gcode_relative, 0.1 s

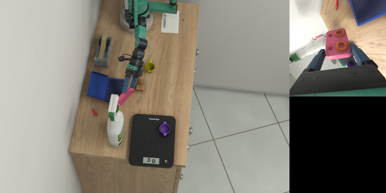R 419 25 110, 79 -17 -59, -54 27 -80, 64. Camera 1365 193 1698, -50 -6 -86, -12 99 1

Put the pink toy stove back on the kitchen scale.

G91 G1 X-0.4 Y4.2 Z-0.3 A-2.8 B0.5 C2.9 S59.2
